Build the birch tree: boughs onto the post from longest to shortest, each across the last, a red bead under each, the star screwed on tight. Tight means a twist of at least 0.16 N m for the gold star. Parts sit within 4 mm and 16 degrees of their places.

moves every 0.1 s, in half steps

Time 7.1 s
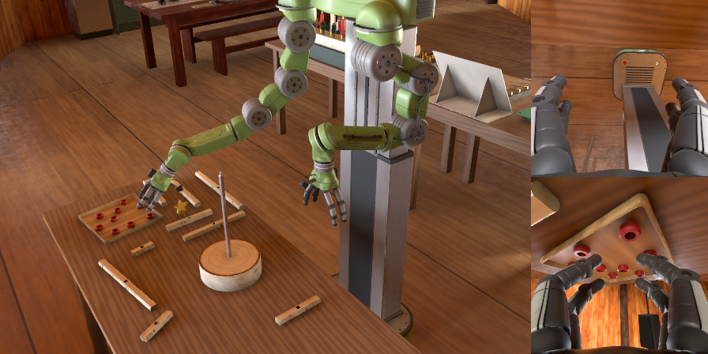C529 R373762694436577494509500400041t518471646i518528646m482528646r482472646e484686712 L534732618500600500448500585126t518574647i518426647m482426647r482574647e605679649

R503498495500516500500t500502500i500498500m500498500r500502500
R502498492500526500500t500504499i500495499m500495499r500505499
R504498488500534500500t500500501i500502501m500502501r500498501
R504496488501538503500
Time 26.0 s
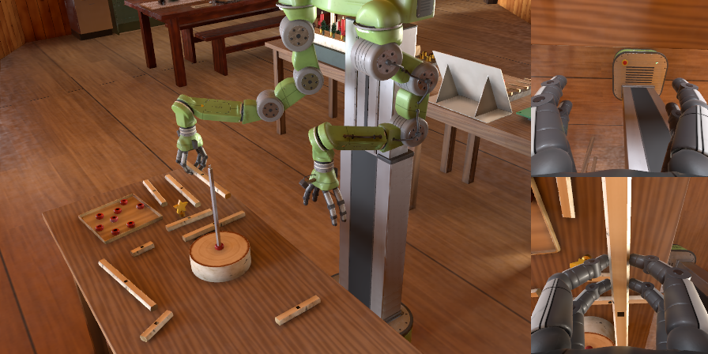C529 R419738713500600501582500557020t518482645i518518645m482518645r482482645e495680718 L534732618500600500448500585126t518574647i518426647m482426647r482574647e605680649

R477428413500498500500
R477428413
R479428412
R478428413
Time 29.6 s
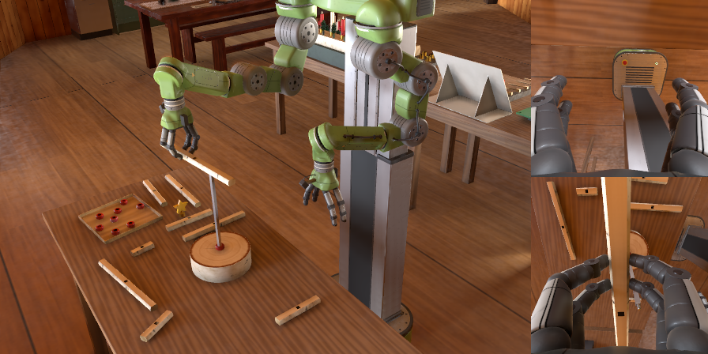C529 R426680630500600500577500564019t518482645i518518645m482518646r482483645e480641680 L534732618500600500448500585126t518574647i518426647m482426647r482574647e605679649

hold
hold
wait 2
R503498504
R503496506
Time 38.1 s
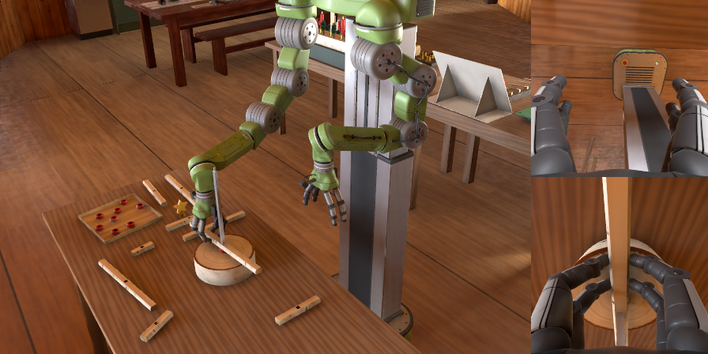C529 R441757626500600500577500564020t519482645i518518645m482518645r482483645e491678683 L534732618500600500448500585126t518574647i518426647m482426647r482574647e605681649

R521498477
R520498479
R518496483
R513496489
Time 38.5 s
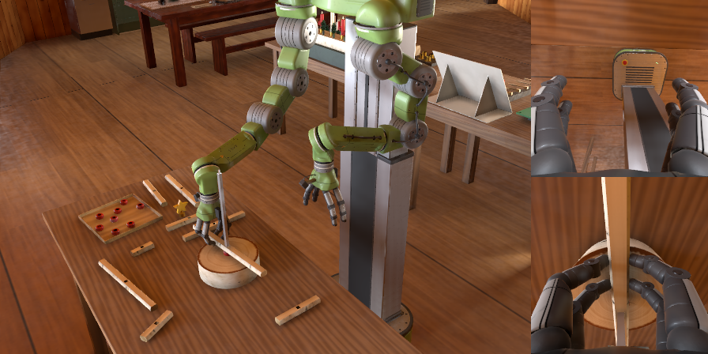C529 R445757622500600500577500564020t518482646i518518645m482518645r482483645e492677681 L534732618500600500448500585126t518574647i518426647m482426647r482574647e605681649

hold
hold
R504498497t500517493i501476489m501474488r501524489
Rt500506498i500491497m500491497r500509497
Rt500499500i500501500m500501500r500499500
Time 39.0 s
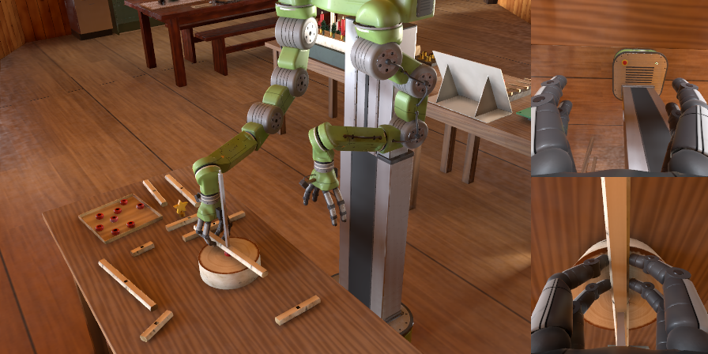C529 R445757622500600500577500564021t518481646i518518646m482519646r482482645e492677681 L534732618500600500448500585126t518574647i518426647m482426647r482574647e605681649

R504500497t500499500i500501500m500501500r500499500
Rt500498500i500501500m500501500r500499500
Rt500498500i500502500m500501500r500499500
Rt500494500i500506500m500505500r500495500
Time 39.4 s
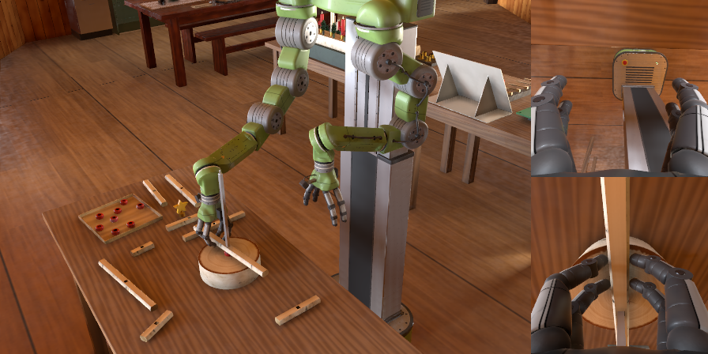C529 R445757621500600500577500564026t518479646i518521646m482521646r482480646e492677680 L535732618500600500448500585126t518574647i518426647m482426647r482574647e605681649

Rt500493500i500508500m500509500r500491500
Rm500507501r500492501
Ri500504501r500495501
R501496503t500498501
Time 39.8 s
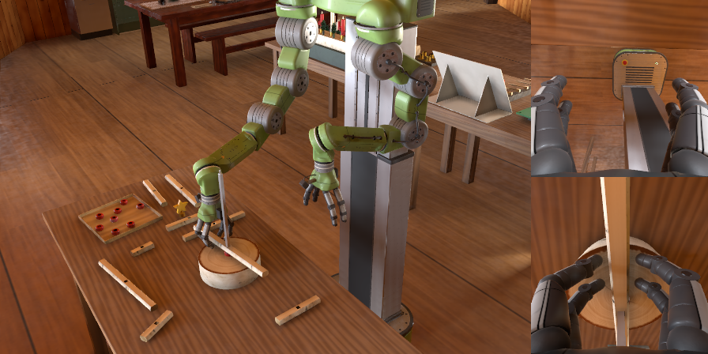C529 R445757621500600500577500564040t518472646i518528646m482529647r482472646e492677680 L535732618500600500448500585126t518574647i518426647m482426647r482574647e605681649

R500488504
R495476509t500499500
R487456520
R479446534500506500500
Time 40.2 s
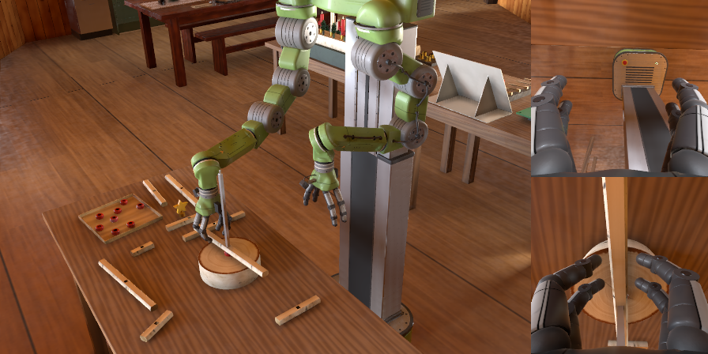C529 R443751624500600500577500563042t518471646i518529647m482529647r482471647e492677682 L535732618500600500448500585126t518574647i518426647m482426647r482574647e605681649

R468456560496526498500
R462476584494546494500
R461492597490562493500
R462496600488568493500
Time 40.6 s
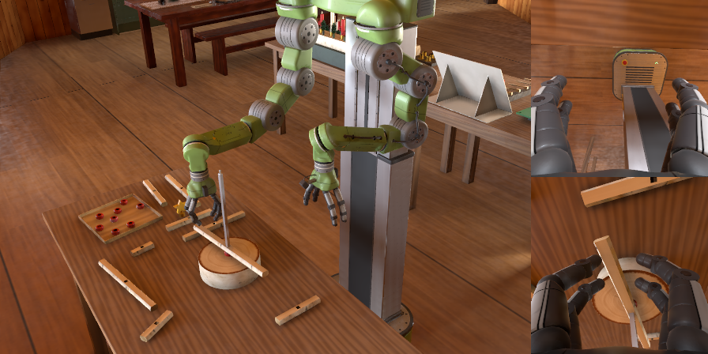C529 R436746640502600494594500534042t518471646i518529647m482529647r482471647e493679693 L535732618500600500448500585126t518574647i518426647m482426647r482574647e604681649

R464500601486570497500
R463500598487568500500
R466500597487568500500
R467498596488568501500
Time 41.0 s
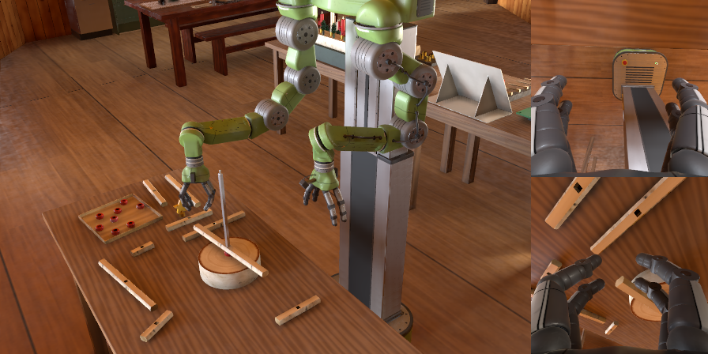C529 R428746660497598483599500485042t518471646i518529647m482529647r482471647e497685705 L535732618500600500448500585126t518574647i518426647m482426647r482574647e604681649

R466500597489570503500
R467500596488570505500
R469502597487570507500e536510535
R471502596490568510500
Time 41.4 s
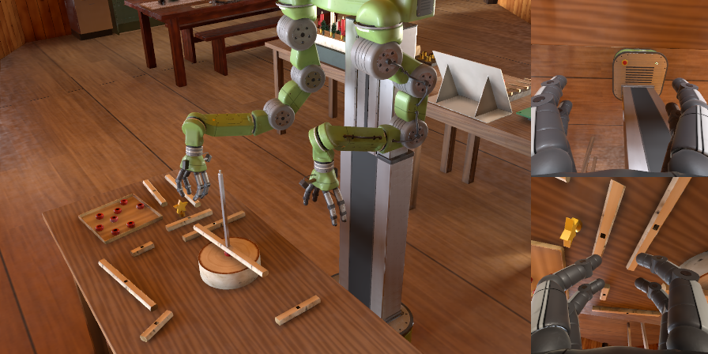C529 R420746680484596478579499439042t518471646i518529647m482529647r482471647e504688714 L534732618500600500448500585126t518574647i518426647m482426647r482574647e604681649

R476504596492568511500
R482506597492568511500
R486508597493570512500
R492510596495570513500
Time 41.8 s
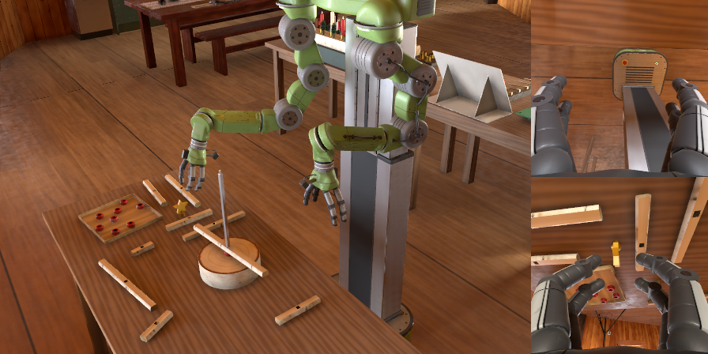C529 R416747700467593485541499409042t518471646i518529647m482529647r482471647e512690718 L535732618500600500448500585126t518574647i518426647m482426647r482574647e604681649

R496516596497570514500
R501516596499568515500
R503518595501568514500
R507520597504568514500
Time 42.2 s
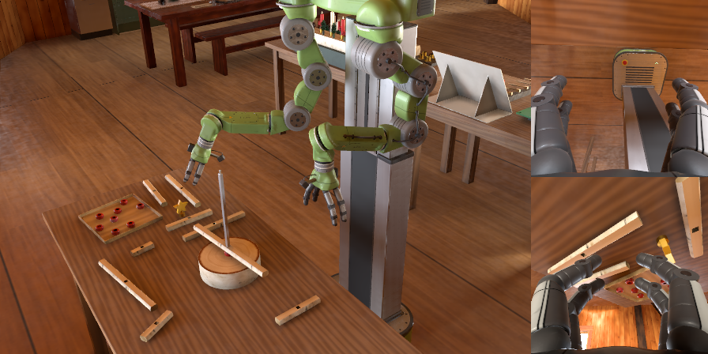C529 R416751721455589503492499400042t518471646i518529647m482529647r482471647e520692720 L535732618500600500448500585126t518574647i518426647m482426647r482574647e604681649

R505520596506570514500
R505520596506570514500
R503520595509570514500
R503520597509570512500
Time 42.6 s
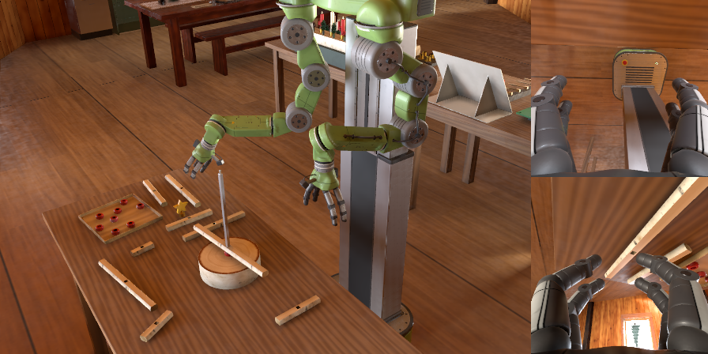C529 R417755742455584529446500416042t518471646i518529647m482529647r482471647e522694720 L535732618500600500448500585126t518574647i518426647m482426647r482574647e604681649

R503520595512570511500
R502518594513568509500
R502516585512562507500
R501514571511552506500
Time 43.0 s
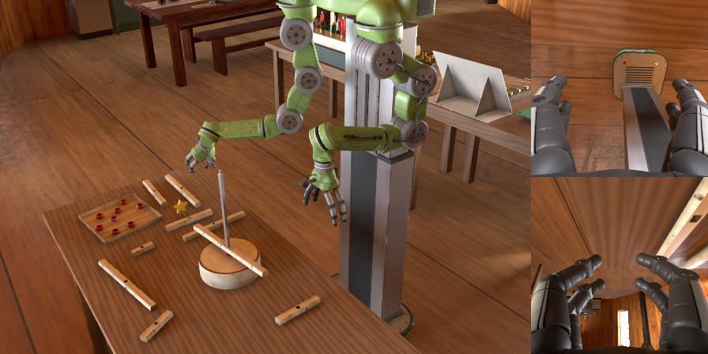C529 R417759761469579553414500449042t518471646i518529647m482529647r482471647e514695720 L535732618500600500448500585126t518574647i518426647m482426647r482574647e605681649

R500510550510538503500
R500504530506524501500
R500500513
hold
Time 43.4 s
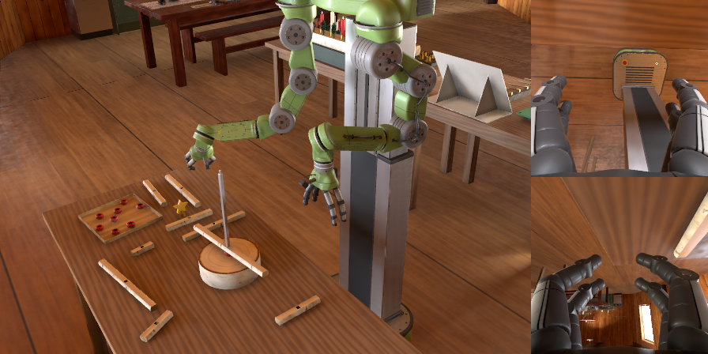C529 R417760767476577559407500462042t518471646i518529647m482529647r482471647e507695721 L534732619500600500448500585126t518574647i518426647m482426647r482574647e605681649

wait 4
R501500498
hold
hold
R501498498
hold
hold
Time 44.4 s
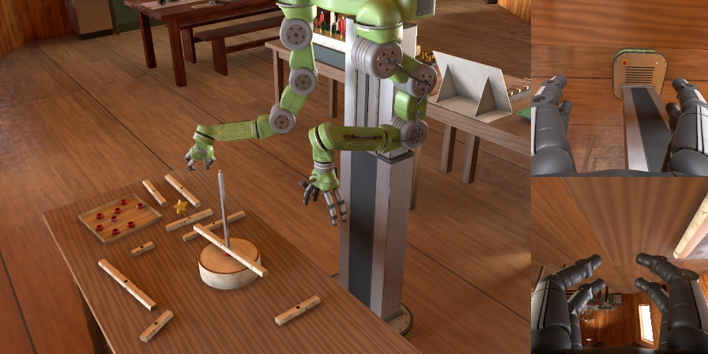C529 R417760766476577559407500462042t518471646i518529647m482529647r482471647e507695721 L535732618500600500448500585126t518574647i518426647m482426647r482574647e604681649

B501497506
B502491516
B503483528
B504477539
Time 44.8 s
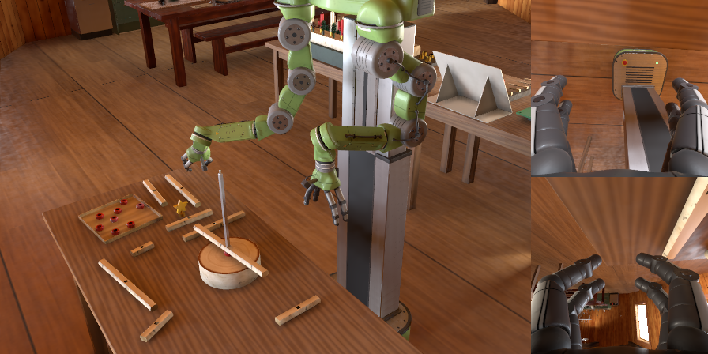C529 R413759762473577558409500458042t518471646i518529647m482529647r482471647e504695721 L536732619500600500444499583126t518574647i518426647m482426647r482574647e604681653

B506471550
B508465559
B509461567
B510458573
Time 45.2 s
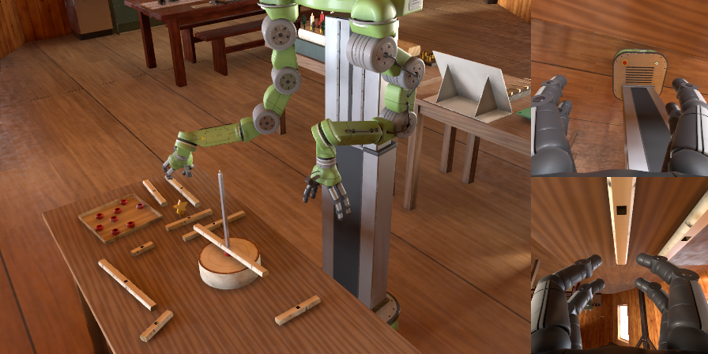C529 R392760747464577553417500444042t518471646i518529647m482529647r482471647e489695721 L537732626500600500431500573126t518574647i518426647m482426647r482574647e599681669

B511455578
B512453582
B512452583
B512453582
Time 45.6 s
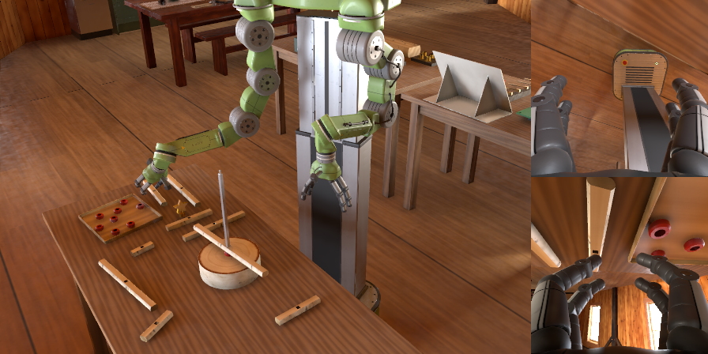C529 R369760719453577544432500427042t518471646i518529647m482529647r482471647e469695715 L537732634500600500417500555126t518574647i518426647m482426647r482574647e588681690

B512454579
B511457576
B510460570
B508464563
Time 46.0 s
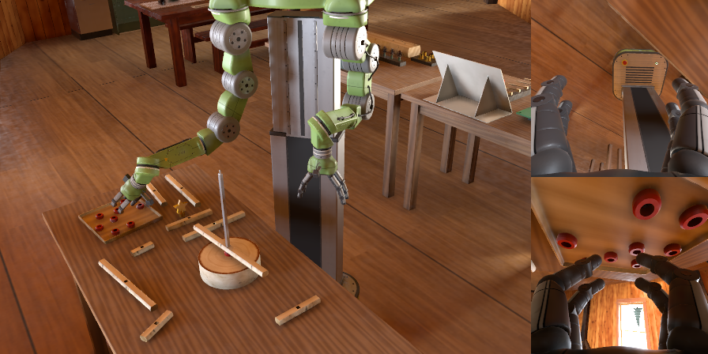C529 R353760687445577532450500414042t518471646i518529647m482529647r482471647e452695706 L535732641500600500407500536126t518574647i518426647m482426647r482574647e573681708

B507470553
B505476542
B504481532
B502488520
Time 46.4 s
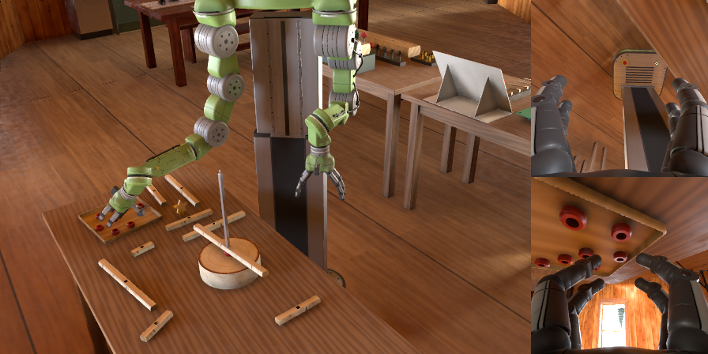C529 R347760668441577525461500408042t518471646i518529647m482529647r482471647e443695699 L534732645500600500403500523126t518574647i518426647m482426647r482574647e562681716

B501495509
hold
hold
hold
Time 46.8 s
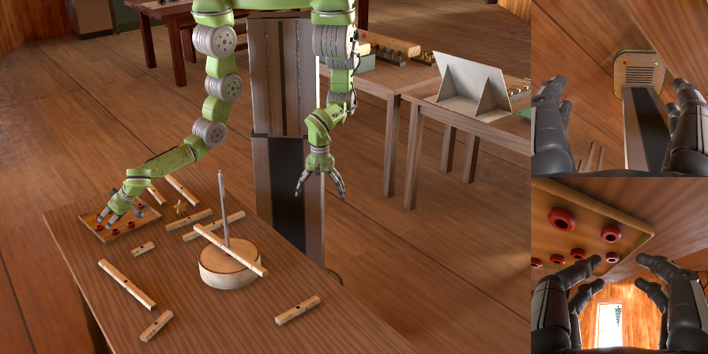C529 R347760665441577524463500407042t518471646i518529647m482529647r482471647e442695698 L534732646500600500402500522126t518574647i518426647m482426647r482574647e561681717

hold
hold
R499504506
R498508512
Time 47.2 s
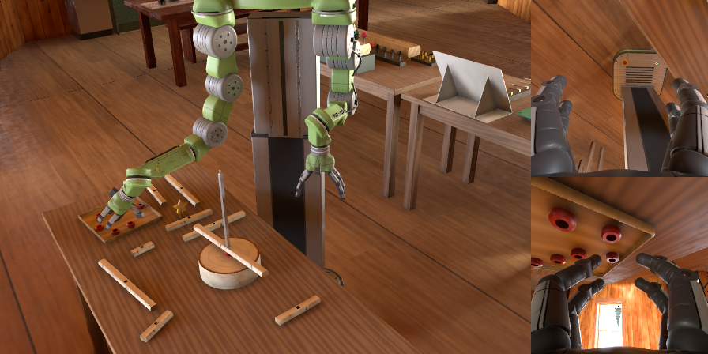C529 R346760665441577524463500407042t518471646i518529647m482529647r482471647e442695698 L534732646500600500402500522126t518574647i518426647m482426647r482574647e561681717

R498522517
R498534517
R499540511
R500536504
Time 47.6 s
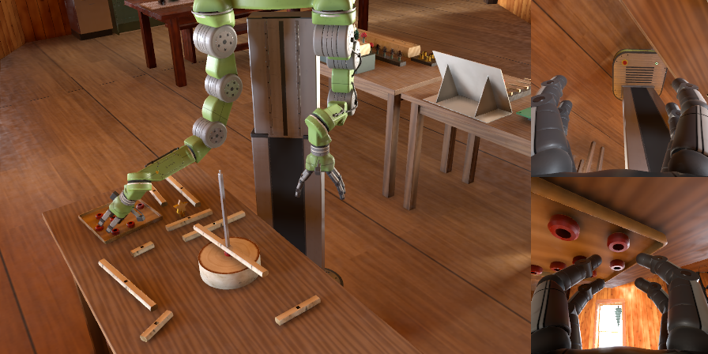C529 R346767668441577524463500407042t518471646i518529647m482529647r482471647e441695698 L534732646500600500402500522126t518574647i518426647m482426647r482574647e561681717

R500528500
R500518500
R502510501
R502502501
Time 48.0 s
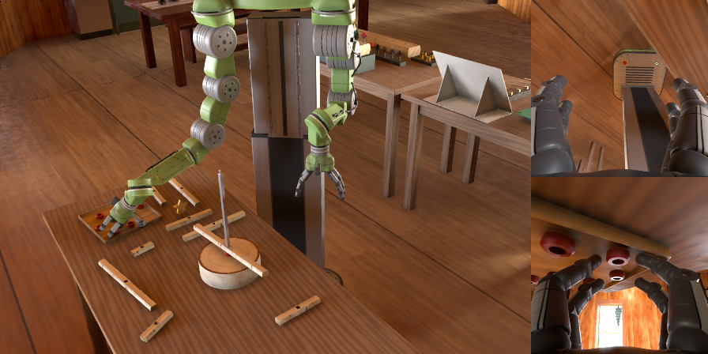C529 R345771668441577524463500407041t518471646i518528647m482529647r482471647e440695697 L534732646500600500402500522126t518574647i518426647m482426647r482574647e561681717

Ri500501500
hold
Rt500502500i500497500m500497500r500503500
Rt500508500i500495500m500494500r500505500
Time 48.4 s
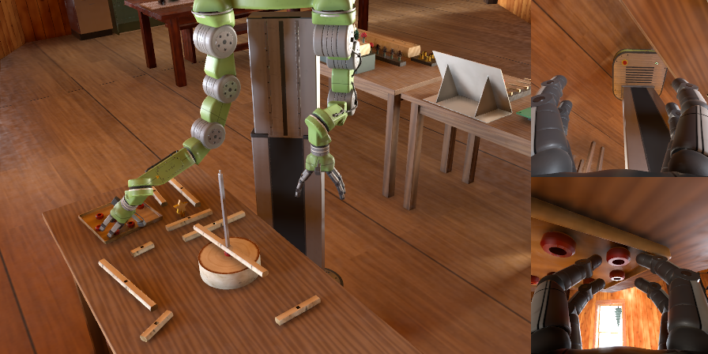C529 R345771668441577524463500407040t518472646i518528647m482527647r482472647e440695697 L534732646500600500402500522126t518574647i518426647m482426647r482574647e561681717

Rt500509500
Rt500504500i500495500m500494500r500505500
Rt500503500i500495500m500495500r500505500
Ri500495500
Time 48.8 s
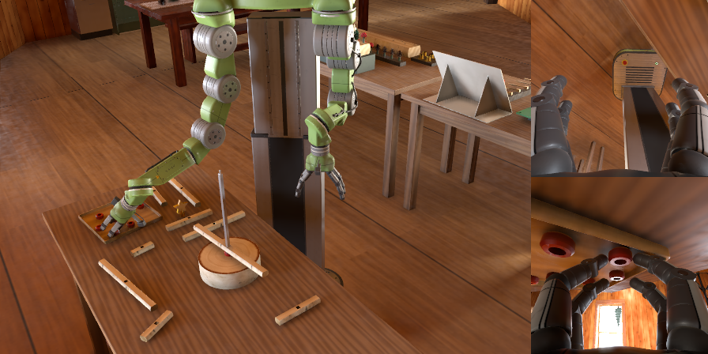C529 R345771668440577524463500407029t518479646i518524647m482521647r482478647e440695697 L534732646500600500402500522126t518574647i518426647m482426647r482574647e561681717

Ri500495500r500503500
Rt500504499i500494498m500494498r500505498
Rt500508497i500487496m500487495r500511496
Rt500511496i500484494m500485494r500514495
R502498501t500509497i500487496m500491497r500509497
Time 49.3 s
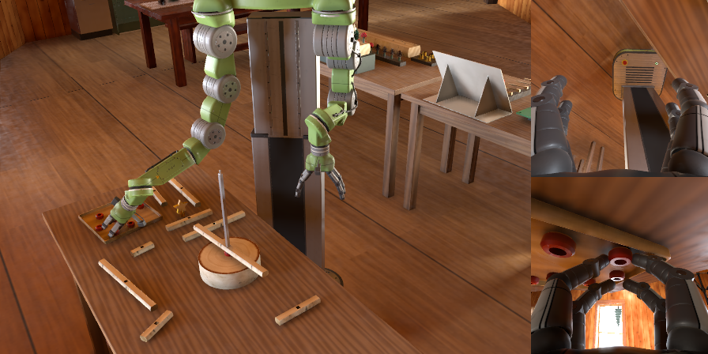C529 R346771668441577524463500407025t518481646i518522646m482509643r482489643e440695697 L534732646500600500402500522126t518574647i518426647m482426647r482574647e561681717

R502488501t500508498i500488497m500497500r500503500
R501472498t500505499i500492498m500504502r500496502
R506450492500498500500t500503500i500496500m500507503r500493503
R519432485500494500500i500496499
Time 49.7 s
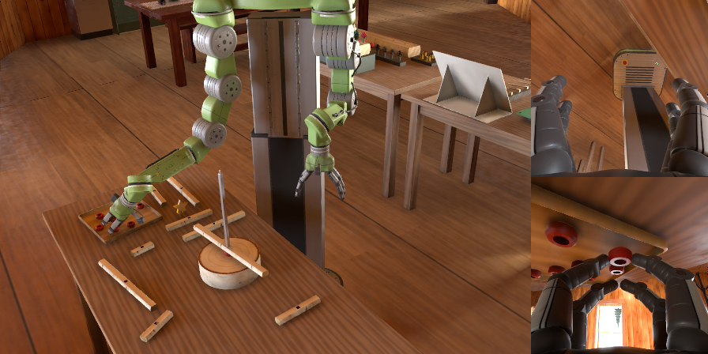C529 R346766668441577524463500407026t518480647i518522646m482509644r482489644e441695698 L534732646500600500402500522126t518574647i518426647m482426647r482574647e561681717

R533414472500490500500t500503499i500496499m500505502r500495501
R543406462500486500500t500502499i500497499m500503501r500497501
R549404456500486500500m500503501r500497501
R550404454500486500500t500501500i500498500
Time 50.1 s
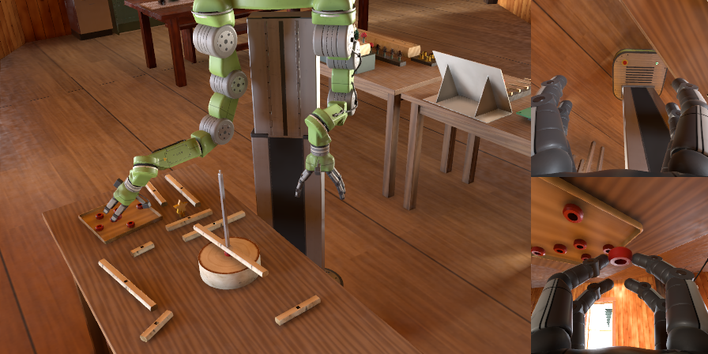C529 R354748660439577518472500404027t518480647i518523647m482514646r482484646e448694703 L534732646500600500402500522126t518574647i518426647m482426647r482574647e561681717

R549404456502486501500m500502501
R549404456502484501500i500499500m500502500r500498500
R549406456500484500500
R550404454501486498500
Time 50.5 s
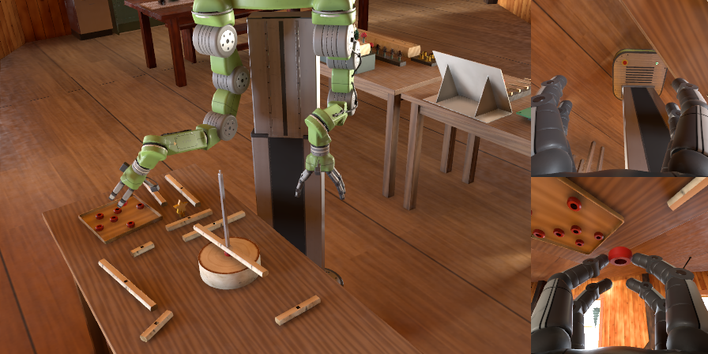C529 R364728651437577511483500402027t518480647i518523647m482516646r482482646e451692704 L534732646500600500402500522126t518574647i518426647m482426647r482574647e561681717

R550402454501486498500
R550404454500486500500
R551404455500484500500
R553404456500484500500
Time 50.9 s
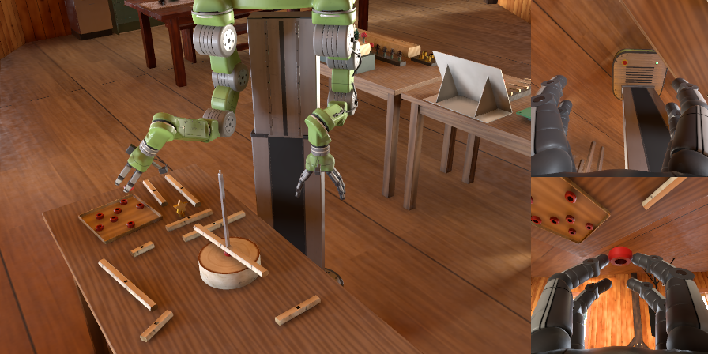C529 R375708641436577504493500400027t518480647i518523647m482517646r482481646e450688702 L534732646500600500402500522126t518574647i518426647m482426647r482574647e561681717

R556408455500482500500i500498499
R561412453500480500500e499464477 Le500502500
R568416455501476498500
R574422456501472498500t500502499i500497500m500499500r500501500
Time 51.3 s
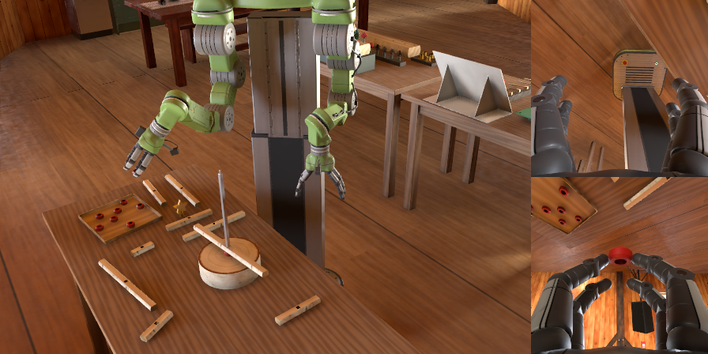C529 R387690632436577495508500400027t518480647i518523647m482517646r482481646e450681698 L534732646500600500402500522126t518574647i518426647m482426647r482574647e561681717

R581432455500468500500t500503499m500498500r500502500
R587440456500464500500i500496500
R590450460500462500500i500496499
R590462464500460500500i500497499
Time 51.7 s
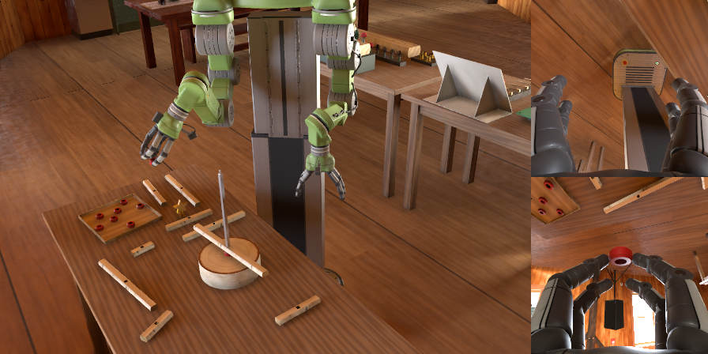C529 R405678622439577480532500405027t518481647i518523647m482515646r482483646e452676696 L534732646500600500402500522126t518574647i518426647m482426647r482574647e561681717

R588476468500460500500t500502499m500501500r500499500
R588486472501460498500t500501499
R586494476501460498500i500498499e508498515 Le500502500
R583498476498458499500e509502514
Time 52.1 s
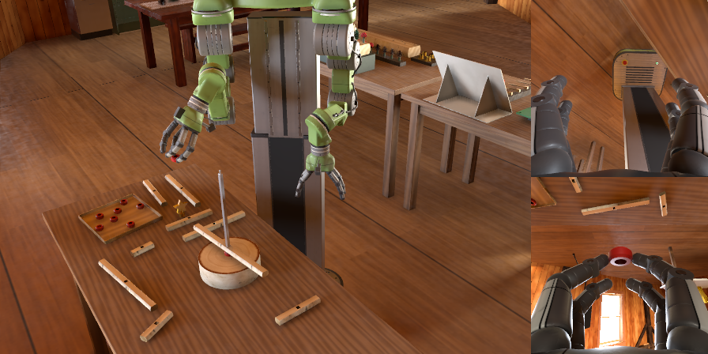C529 R423674616447577464557501418027t518480646i518523647m482516646r482482646e454675698 L534732646500600500402500522126t518574647i518426647m482426647r482574647e561681717

R583502476498458499500t500504499i500495499m500498499r500503499e505506512
R585502477500460500500t500506498i500492498m500494498r500506498
R584502479500460500500t500507498i500490497m500493498r500507498
R580504477501460498500t500506499i500491498m500496499r500504499
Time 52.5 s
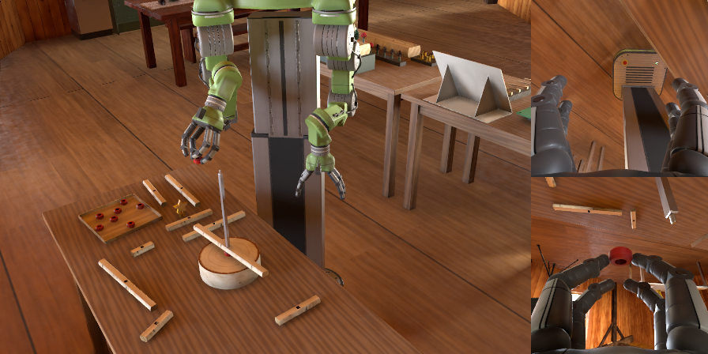C529 R441675610459576450578501438025t518481646i518522647m482512644r482487645e455676699 L534732646500600500402500522126t518574647i518426647m482426647r482574647e561682717

R572504480499464497500t500504499i500493498m500499500r500501500
R561502483498470499500t500503499i500495499m500503501r500497501
R542500489500478500500i500496499m500504501r500496501
R526500494500486500500t500502499i500497499m500504501r500496501
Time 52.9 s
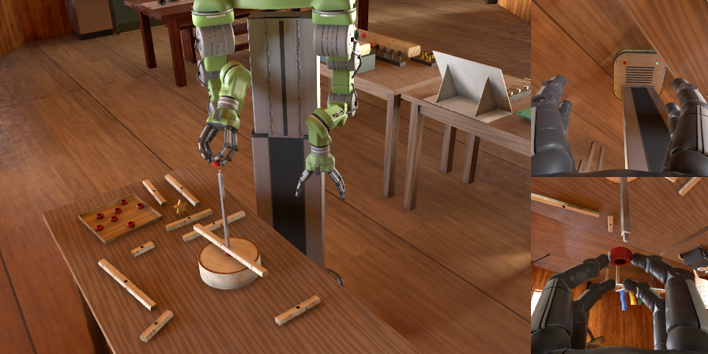C529 R454675607471577443590501456026t518481646i518522647m482512645r482486645e456678698 L534732646500600500402500522126t518574647i518426647m482426647r482574647e561682717

R513500498499492497500m500503501r500497501
R504500500i500498500m500503501r500497501
Ri500497499m500501500r500499500
Rt500503499i500496499m500499500r500501500
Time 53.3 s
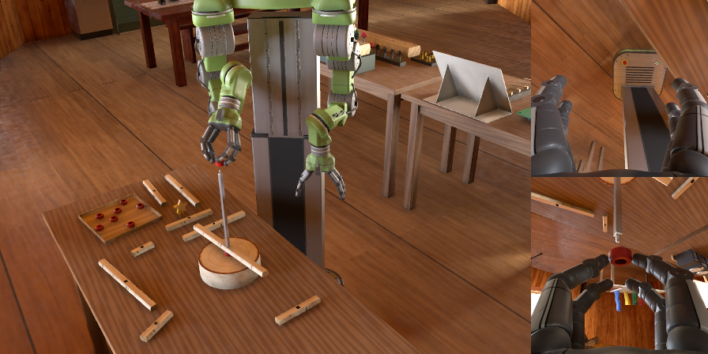C529 R456675606474577442591500459027t518480646i518523647m482515646r482483646e456678698 L534732646500600500402500522126t518574647i518426647m482426647r482574647e561682717

Ri500494498
Rt500504499m500497499r500502499
R497504501
R496512500i500495499m500499500
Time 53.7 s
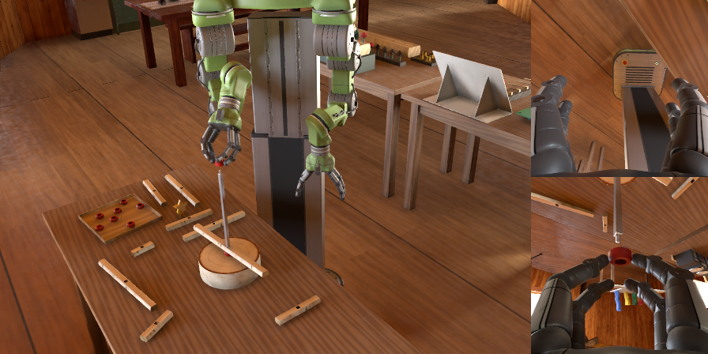C529 R455676606474577442591500459026t518481646i518522646m482513645r482485645e456678698 L534732646500600500402500522126t518574647i518426647m482426647r482574647e561682717

R496520500
R496524500t500503499i500496499m500501500
R497526501m500501500r500499501
R499526502i500497499m500502500r500498501
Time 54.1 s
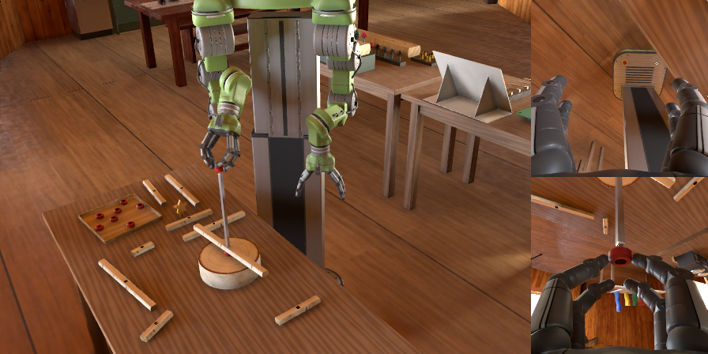C529 R455681606474577442591500459026t518481646i518523646m482513645r482485645e455681700 L534732646500600500402500522126t518574647i518426647m482426647r482574647e561682717

R502530501t500502500
R500536500
R499552502i500496499
R499570502
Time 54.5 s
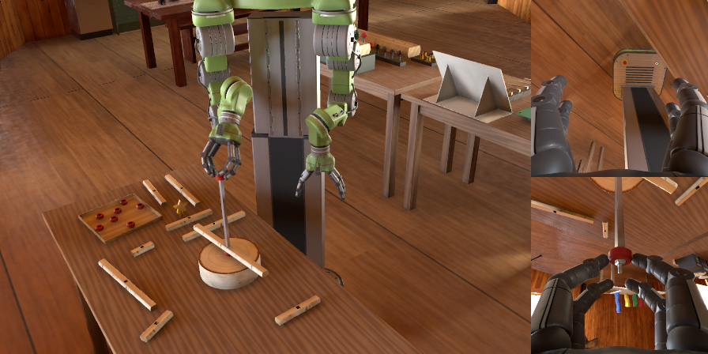C529 R455689606474577442591500459027t518480647i518523646m482515645r482484646e454684703 L534732646500600500402500522126t518574647i518426647m482426647r482574647e561682717

R499586502i500497500
R499598502m500501501r500499500
R499604502i500498500
R501606503t500501500m500501501r500498501
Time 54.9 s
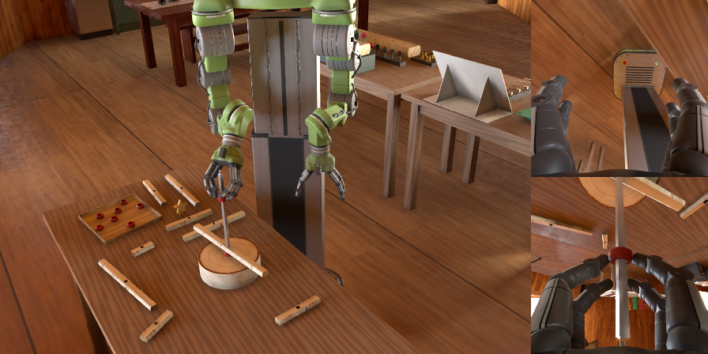C529 R455708605473577442591500458027t518480647i518523647m482516646r482483646e453690711 L534732646500600500402500522126t518574647i518426647m482426647r482574647e561682717

R501608503t500501499m500501500
R501608503
R500606500
R499604502
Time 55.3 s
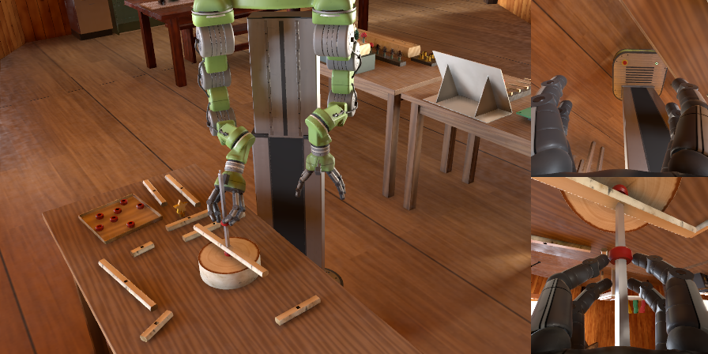C529 R455731606473577442591500458027t518480646i518523647m482517646r482482647e451693716 L534732646500600500402500522126t518574647i518426647m482426647r482574647e561682717

R499590502t500503500i500495499m500498500r500502499
R501574503t500504499i500494498m500496499r500504498
R502552501i500494498
R499534502i500495499r500502500
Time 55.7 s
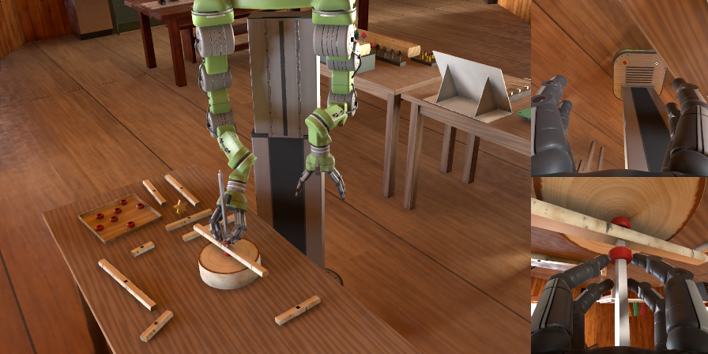C529 R455747606473577442591500458026t518481647i518522647m482514645r482485645e451695716 L534732646500600500402500522126t518574647i518426647m482426647r482574647e561682717

R499518502t500503499i500496499m500501500r500499500
Ri500497500r500498501
Rt500502500m500502501
Rm500502501r500498501
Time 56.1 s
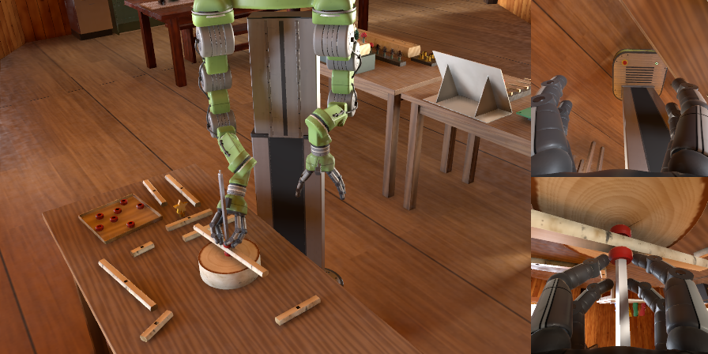C529 R455749606474577441591500459026t518481647i518523647m482515646r482484646e451695716 L534732646500600500402500522126t518574647i518426647m482426647r482574647e561682717

Rt500501500i500497499
R500500500
Ri500498499
Rm500501500r500499500e500512500 Le500498500
